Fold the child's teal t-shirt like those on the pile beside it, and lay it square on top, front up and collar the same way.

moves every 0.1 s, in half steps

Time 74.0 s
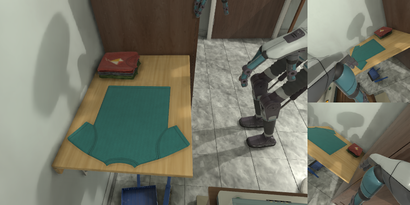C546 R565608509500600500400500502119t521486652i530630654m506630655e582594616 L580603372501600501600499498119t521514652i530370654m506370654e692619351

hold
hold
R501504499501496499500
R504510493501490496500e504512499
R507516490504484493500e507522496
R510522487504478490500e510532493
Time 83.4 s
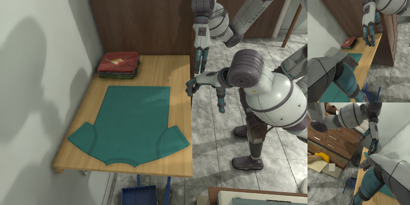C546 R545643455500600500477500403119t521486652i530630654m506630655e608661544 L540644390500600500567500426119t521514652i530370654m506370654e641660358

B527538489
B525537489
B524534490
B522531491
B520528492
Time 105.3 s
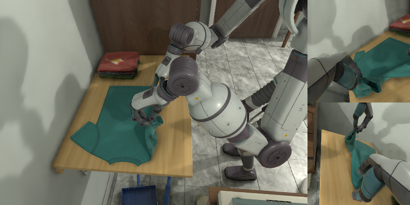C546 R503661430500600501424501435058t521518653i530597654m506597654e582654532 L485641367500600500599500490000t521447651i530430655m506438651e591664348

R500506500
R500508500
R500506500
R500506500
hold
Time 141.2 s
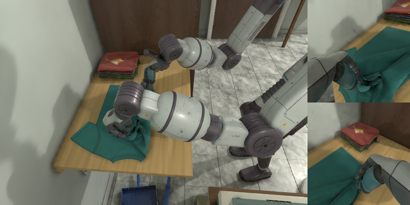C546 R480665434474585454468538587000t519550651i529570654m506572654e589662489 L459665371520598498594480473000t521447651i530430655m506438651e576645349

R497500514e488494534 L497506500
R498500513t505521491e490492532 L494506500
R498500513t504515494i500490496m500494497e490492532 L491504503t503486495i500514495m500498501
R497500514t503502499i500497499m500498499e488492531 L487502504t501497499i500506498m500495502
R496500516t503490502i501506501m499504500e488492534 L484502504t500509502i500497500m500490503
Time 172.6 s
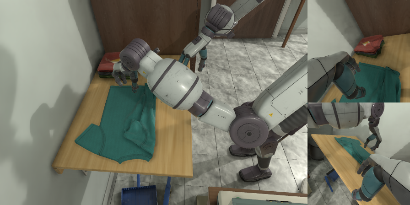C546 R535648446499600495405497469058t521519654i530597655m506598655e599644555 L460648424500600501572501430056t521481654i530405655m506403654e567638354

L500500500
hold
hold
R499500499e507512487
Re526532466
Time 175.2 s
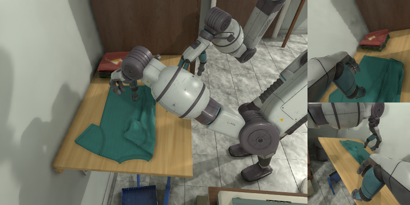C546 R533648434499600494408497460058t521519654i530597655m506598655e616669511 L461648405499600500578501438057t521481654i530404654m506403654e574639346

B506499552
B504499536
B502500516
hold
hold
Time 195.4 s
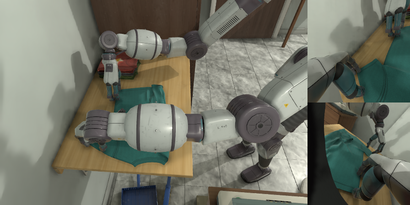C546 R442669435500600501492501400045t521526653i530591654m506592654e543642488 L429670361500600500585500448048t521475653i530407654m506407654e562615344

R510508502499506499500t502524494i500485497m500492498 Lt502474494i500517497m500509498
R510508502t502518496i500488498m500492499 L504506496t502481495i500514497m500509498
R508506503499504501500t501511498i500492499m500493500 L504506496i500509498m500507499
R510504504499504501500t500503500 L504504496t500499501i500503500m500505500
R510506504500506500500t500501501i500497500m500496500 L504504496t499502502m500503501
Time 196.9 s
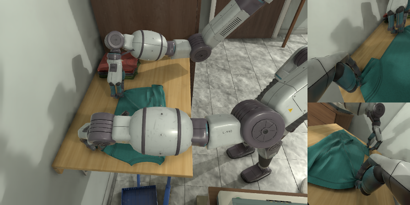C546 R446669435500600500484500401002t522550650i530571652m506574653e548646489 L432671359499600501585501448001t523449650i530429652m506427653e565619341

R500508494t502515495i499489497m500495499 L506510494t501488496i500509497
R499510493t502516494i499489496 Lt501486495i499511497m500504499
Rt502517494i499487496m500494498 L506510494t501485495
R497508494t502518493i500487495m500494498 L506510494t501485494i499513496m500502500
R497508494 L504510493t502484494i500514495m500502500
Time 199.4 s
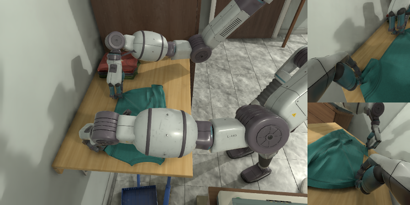C546 R444669433496600499484498401000t522550651i531570654m506571653e549647489 L434669358499600501588501453000t522447651i530428654m506437651e569622339

R499486499501502518500 L506466497501478504500
R503484497501502521500 L510462496501476504500
R511484497500502523500 L518466496501474507500
R514486497500500520500 L521468496501476510500
R510490499498500513500 L517482497501484507500
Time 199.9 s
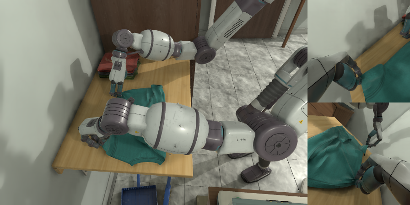C546 R445664433478597500482496402000t522550651i531570654m506570653e556651491 L437659357493600501596507474000t522447651i530428654m506437651e575628336

R504496499500500506500 L507494499501494504500
R500502500
hold
hold
hold
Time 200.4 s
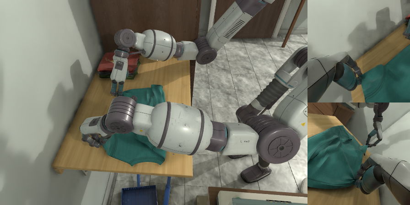C546 R445664432475597500482495402000t522550651i531570654m506570653e557652492 L438659357491600502597509476000t522447651i530428654m506437651e577630336

hold
R513492499500500508500 L517484497500488506500e523512480
R524484499500500520500 L533468496503476511500e544528474
R535480499500498525500 L548464495501470516500
R537482498500498525500 L552468496503470517500
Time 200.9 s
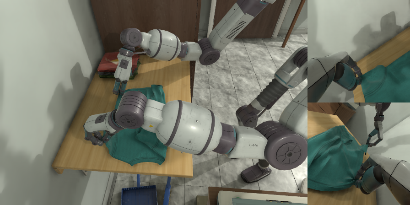C546 R448661432465594499483493402000t522550651i531570654m506570653e563656494 L443653356484599501598516489000t521447651i530428654m506437651e584635332

R534490497501498524500 L554478498501472518500
R531494497503496523500 L552486496498474518500
R530494499503496523500e551522512 L552492496498476518500
R530496499503496523500 L554494498498476521500
R531500497503496523500 L555498499498478521500
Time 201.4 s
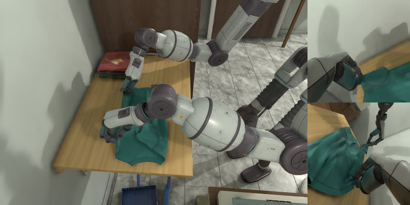C546 R456658432447585499488492401000t522550651i531570654m506570653e576662498 L455649356468595496594532511000t521447651i530428654m506437651e601648335

R530500499504494524500 L557504501496480521500
R528502500505494523500 L552510502494484520500
R530506502505494523500 L551516503494486520500
R528508500505494520500 L547518502494488520500
R528510500505492520500e548510520 L545524500496488518500e572536528
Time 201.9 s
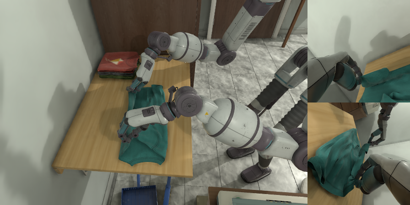C546 R462658432433574500493493400000t522551651i531570654m506570653e589665504 L467650356454588489585548521000t521446650i530428654m506437651e619659342

R524508499505492520500 L541526499496490516500
R524512499507494518500 L535528499496494513500
R521510499506496517500 L531526500496496510500
R518510502504496516500 L525526500494496508500
R516510502504496513500 L523524500496496507500e537512514
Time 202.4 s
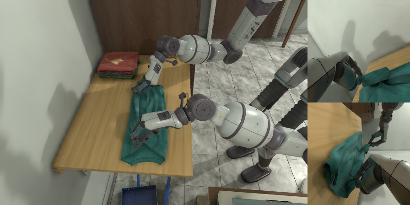C546 R467660432421561499500498400000t522551651i531570654m506570653e599667508 L476656356444581482577559524000t521446650i530428654m506437651e633665348

R514510500504498510500 L518520502499496507500e530506502
R507506499501498507500 L511512500499498504500e518502496
Le507500499
L500500500
hold
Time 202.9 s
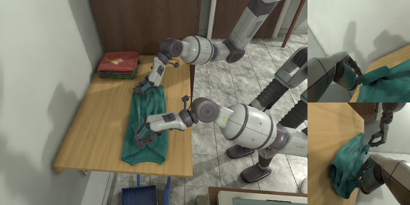C546 R469661432418557499501499400000t522551651i531570654m506570653e602667510 L479658356442579480575562524000t521446650i530428654m506437651e637666348

hold
hold
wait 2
R503502500 L503504500
L508508500
R504504499501500499500 L511512500
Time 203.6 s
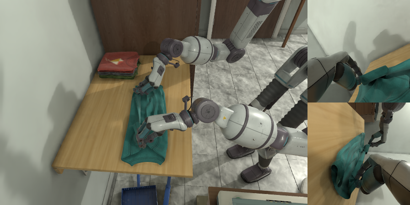C546 R469662432418557499501499400000t522551651i531570654m506570653e602667510 L480659356442579480575562524000t521446650i530428654m506437651e638666348

R504504499 L513512502501498501500
R504506499 L513512502
R506508500500502500500 L514512503
L513510502
R503504500 L511510500
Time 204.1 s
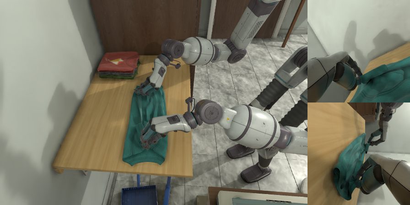C546 R471663432418558500500500400000t522551651i531570654m506570653e604667510 L483662357441579480574562525000t521446650i530428654m506437651e642667350

L506506500
hold
hold
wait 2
R501500501501500501500t502518493i499486495 L504496501t503483493i499517494m501500500
R500500503501498501500t501510497i499492497m500497499 L508492503500502500500t502492497i499511496m500497501
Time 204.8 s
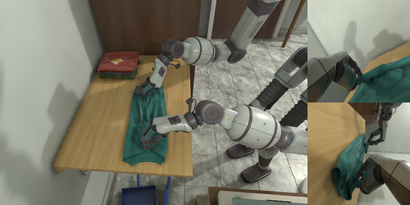C546 R471663432418557500500500400000t523551651i531570654m506570653e604667510 L484663357441579480574562526000t521446650i531428654m506437651e644668350

R500498503t499495501i499502500m500505501 L513488504t501507501i499500499m500490503e506498483
Rt499492502i499503500m500504501 L516488502t500510502i499499500m499492503e507498485
Rt499487502i499507501m500507501 L517490500t501514503i499495501m500491503
Rt499486502i500510501m500508501 L518492499500500497500t500514502i500491501m500491501
R503490500497502494500t500488500i500511500m500510500 L518492502501500496500t500512501i500490500m500489500
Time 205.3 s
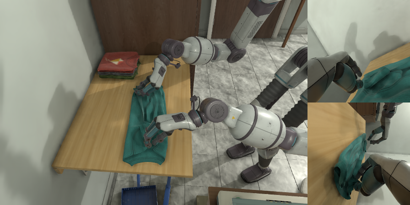C546 R471663432418557499501500400018t521539653i530577655m506578655e604667511 L487660357442579481575561525015t521460653i529424655m506425655e646667348

R507480499494504489500t500489500i500510500m500510500e495504480 L517490503503502492500t500511500i500489500m500489500
R513470496493506484500t500492500i500508500m500509500 L518488504504504487500t500510500i500490500m500490500
R516468493493508482500 L520482506504504484500m500493500
R518464490492510477500 L520480509506504483500
R520462489490512473500i500501500 L518476507506506480500t500501500
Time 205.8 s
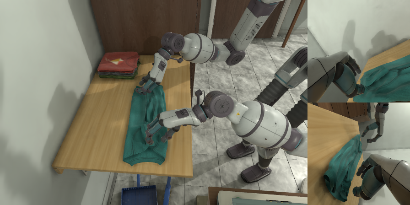C546 R474657431426568500495495400041t521528653i530589655m506590655e601668505 L493657359449585485581553525041t521473653i530411655m506411654e645666343

R521462485490512470500 L514472506506506477500
R523468483490512470500e462496473 L508470506506506475500
R523470483490512470500e458490494 L504468507507508473500
R521474485492512472500e462490493 L503468506506508475500
R520478486493510476500e470494481 L501470504506506477500
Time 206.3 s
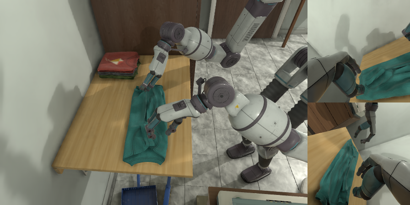C546 R480650428443582500484490402042t521527653i530589655m506590655e592667499 L495651360465593491591536522042t521473653i530411655m506411654e633661336

R517482486493508482500 L501476501504504482500
R511490492 L500486500
R503494497499502496500 L500494500501502496500
hold
hold
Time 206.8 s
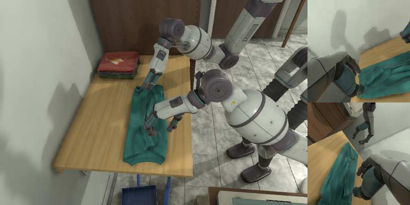C546 R483647426453588500478488403042t521527653i530589655m506590655e589667496 L496647361475597495594526520042t521473653i530411655m506411654e627659334

hold
R500500500
Rt500502500i500499500m500499500 Lt500498500i500501500
R494502500t500505500i500495500m500495500 L489500503501498496500t500495500i500505500m500504500
R483506500501502499500t500509500i500492500m500492500 L475500503503496492500t500492500i500508500m500508500
R475510500501504499500t500511500i500489500m500489500 L460502505503496486500t500490500i500510500m500510500
R469512500501504499500t500511500i500489500m500489500 L455506505503496483500t500489500i500511500m500511500
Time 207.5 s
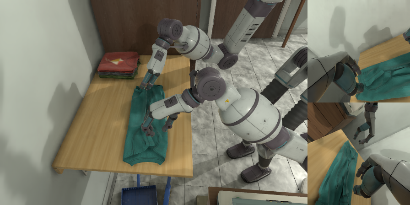C546 R481647426453588501477489403030t521533653i530583655m506584655e587666495 L493647361479598496595522522031t521467653i530417655m506416654e621658336

R469512500501504499500t500501499i500498499m500499499 L449506505504494482500t500490500i500505500m500510500
R467512501501504499500t501509497i500493498m500496498 L448506504506494480500t500497500i500506500m500505500
R467516501501506499500t500501500i500497500m500497500 L446508505507494479500t500499500i500501500m500501500e421470516
R466518500504506499500i500497501m500496501e479492504 L445512507506494477500t500497499i500505499m500501500e422460501
R469522500504506499500t500499502i500499501m500497501e474488525 L448516507506494477500t501500500i500502500m500501500e427452488
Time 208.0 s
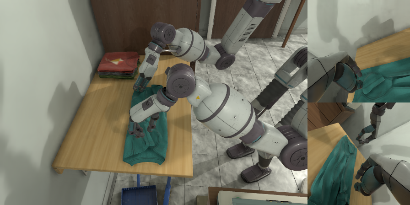C546 R473652426455589505473491404011t521542653i530573655m506575654e583665494 L480650363498600500596501528011t521458653i530426655m506426654e602651340

R470522501t500503499i500497499m500499499e477488528 L450520504506494477500t500499500i500501500m500501500e432448480
R477528503501504499500t501513496i500491497m500495498e491496514 L459528504507494479500t500496499i500503499m500501499e444452480
R483530500t500501500i500499500m500499500 L465530504506494483500t500499500i501500500m500501500e456464490
R489532500t500504500i500498500m500499500 L473534501504496490500t500498500i500502500m500501500e475474488
R493534501t501506498i500497499m500498499 L480540503501498496500t500496499i500503499m500502500e489482480
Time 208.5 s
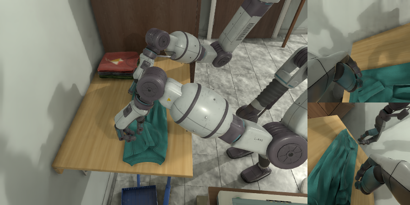C546 R467659426456589508470494405003t522547652i530569654m506572654e580663497 L470657364515599505593484532007t522455653i530429654m506428654e588640336

R496532501t500497501i500503501m500501501 L486540500t500501500i500499500m500500501e500490480
R497532500m500501501 L490540501
R499528499 L493536501m500499500
R500524500 L494532500
R500516500 L497522500
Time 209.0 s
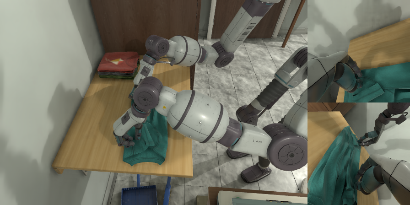C546 R466666426456589508470493405007t521544653i530572655m506572654e583664498 L468666364516599505593484533008t521456653i530428654m506428654e589640334

hold
hold
hold
hold
R499502501
R499504501 L500504500
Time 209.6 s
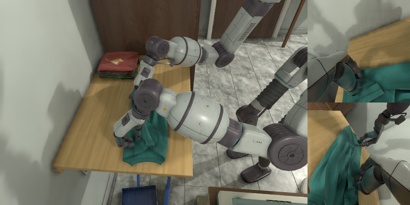C546 R466667426456589508470493405007t521544653i530572655m506572654e583664498 L468667364515599505593484533008t521456653i530428654m506428654e589640334

R499504501 L500506500
R497504500 L501508501
R497504500
R497506500 L500506500
R497506500 L500506500
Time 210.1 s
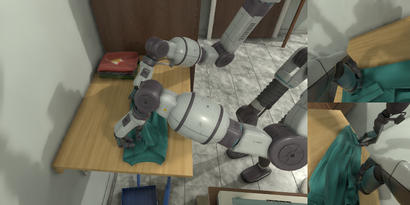C546 R466668426456589508470493405007t521544653i530572655m506572654e583664498 L468669364515599505593484533008t521456653i530428654m506428654e590641335

L500508500t500501500i500499500m500499500
R499506501t500497500i500504500m500503500 L501506501t500503500i500497500m500497500
R499506504501502499500t500499500i500502500m500501500 L504506501499500504500t500501500m500498500
R500504506t500495500i500506500m500503500 L508506503497500506500t500505501i500494501m500495501
R500504506504502499500t500497500i501504500m500501500 L508506503497500506500t500503501
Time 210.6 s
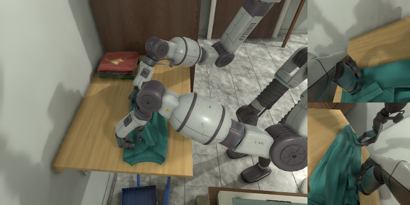C546 R466668427456589508469493405010t521543653i530573654m506574654e583664498 L468669364513599505593486533011t521458653i530427654m506426654e592642334

R501506507t500493500i501507500m500504500 L508506503499500504500t500507501i499492501m500493501
R500506506m500502500 L508506503500500503500t500505500m500496500
R501506507t500493500i500507500m500504500 L507506501500500503500t500507500i500493500m500494500
R500506506i500506501 L507506501499500501500i500494500
R500506506504502499500t501492500i500508501m500505500 L507506501499500501500t501507500i500493500m500494500
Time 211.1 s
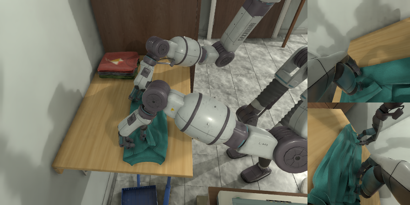C546 R466668428456589509469495405025t521535653i530581654m506578654e584664499 L470669365509600503594491533025t521465653i530419654m506419654e595644334

R500506506 L507506501499500501500
R499506507t501491500i500509501m500506500 L507506501499500501500t500510500i500491500m500492500
R499506507t501494500m500503500 L507506501499500501500t500510501i500492501m500493501
R500506506t500493500i500510500m500506500 L507506504t500514501i500489501m500491501
R501506507m500503500 L507506504500500500500t500514501i501490501m500492501
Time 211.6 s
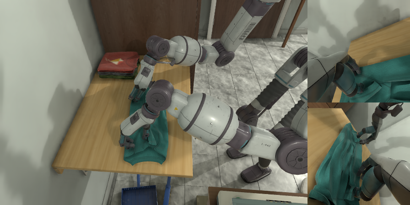C546 R466668430456589511468496405039t522526653i530588654m506584654e584664500 L472669365507600502594493533035t522468652i529413654m506412654e597645333

R500506506t500493500i501511500m500506500 L508506503500500500500t500518500i501487500m500489500
R500506506 L507508501i501490501m500492501
R500506506501500499500t501492500i501511500m500506500 L507508501500500500500t500519500i500488500m500491500
R500506506i501508501 L507506501t499517501i500489501m499492501
R500506506t501492500i501510500m500506500 L507508501t499515500i500487500m500490500
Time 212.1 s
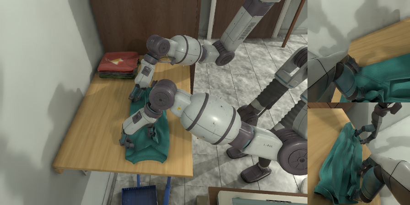C546 R467668431457589511468496405057t521518653i530599654m506593654e584664501 L474669366505600502594494533059t522482652i530402654m506401654e599646333

R500506506501502499500i501507501m500504500 L507508501499500499500t499514500
R500508506t500493500i501509500m500506500 L508508503t500516499i500488499m500491500
R501508504t500495501i501506501m500503500 L508508503t500517499i500488499m500491500
R500506506t500492501i501509500m500505500 L507506501500500500500t500517499i500488499
R500506506t501495500i500506500m500502500 L507508501t499519499m500491500
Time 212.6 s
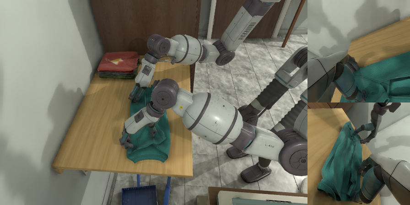C546 R468668433457590512467496406068t521513653i530604655m506599655e585664502 L475669366505600501594495533074t522488652i530395654m506392653e600647333

R500508506503500500500t501493500i500508500m500505500 L507508501t499512500i500494500m500497501
R501506504i500506500 L508506503t499504501i500496501m500500501
R501506504t501494500i501507500m500506500 L508504503t500506501i500494501
R501506504t500498500 L507498501i501494500m500501501
R500506506i501505499m500505500 L507494501t500514500i501490500m500497501
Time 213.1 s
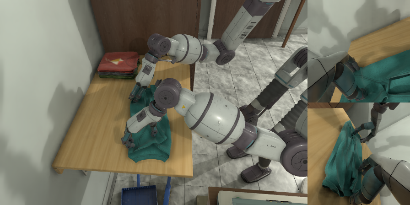C546 R468668434457589512467497406085t522504653i530613654m505607654e586664504 L477669367504600501594496533071t522485654i529396655m506392654e601647333

R500506506t499501500 L506490503i501494500m500500501
R500506506t500499500i501505500m500505500 L506492503500500500500t499515499i500489500m500497501
R501506504t500501500i501501500m500502500 L506496503t499510499i500498500m500496500
R503506506503500497500t500497500i501503500m500504500 L507500501t500504500i500496500m500493500
R501506507t500499500i501500500m500501500 L507500501t500499500i500499500m500496499
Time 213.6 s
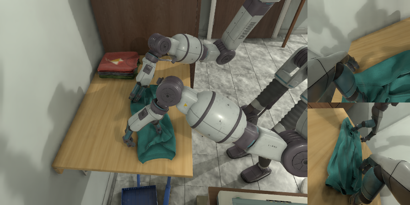C546 R468669436457589512467497406090t522504653i529618654m505612655e586664505 L479667368504600501594496533096t521503653i530386655m506387655e602648332

Rt500496500i501502501m500504500 L506500503t500499500i500496499m500495499
R500506506t500499500i502498501m500501500 L506500503i500497500m500498500
R501506507t500497500i502500501m500504500 L506500503t500504500i500495500m500495500
R501506507i502499501m500501500 L506502500t500504500m500501500
R501506507t500496500i502499501m500504500 L506502503499500501500m500498500
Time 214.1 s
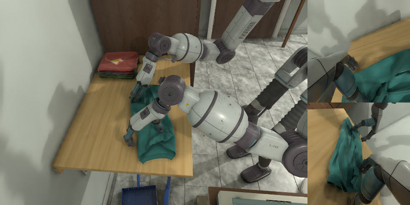C546 R469669437457590512467497405097t521501653i530622654m505615655e587664506 L480667368504600501594496533101t521503653i530381655m506381655e603648332

R501508507t500494500i502501501m501506500 L506502503t500504500i500496500m500495500
R501508507 Lt500505500i500495500m500492500
hold
L500500500t500503500
Ri501497501
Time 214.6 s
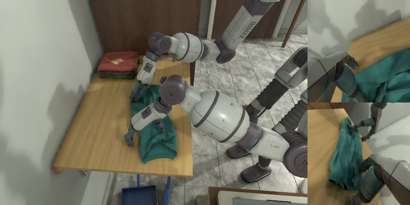C546 R469669438457590512467497406109t521494653i530625654m506622655e587664507 L481667369503600501594497533114t521509653i530375655m506375655e604648332

Ri501496501
Ri501496501
Ri501495501
L501498501500500503500t500497500i499503500m500503500
Ri502494501 L504494501499500507500t500495501i499503501m500501500
L508490503496498513500t500499500i499500500
L510488504496496516500t500498500i500502500m500503500
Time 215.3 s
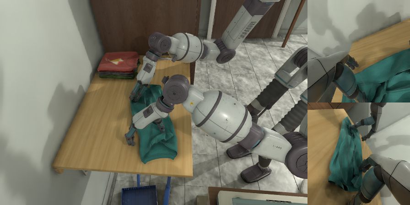C546 R469669438457590512468497405108t521494653i530623654m506622655e587664507 L482666369499600500594501534109t521506654i529377655m506376655e606649332

Ri501495501 L511488506496496516500t500497500m500505500
Ri501494501 L510488504496496513500t500496500i500503500
L508492503496496510500t500497500i500505500m500505500
L506496503497496506500t500497500i500508500m500505500
L506500503t500495500i500509500m500505500
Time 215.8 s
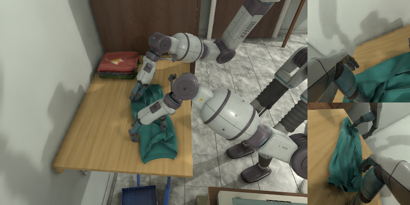C546 R469669438457590512467497405107t521494653i530622654m506622655e587664507 L484663370489599496592512537097t522501654i529384655m506383654e611652332

L504500504499496501500t500492499i500502499m500505500
L507502504499496501500t500495499i500502499m500505500
L507502504499496501500i500503500m500505500
L507500501499496501500t500496500i500505500m500505500
L507500501500496503500t500494500i500506500m500505500
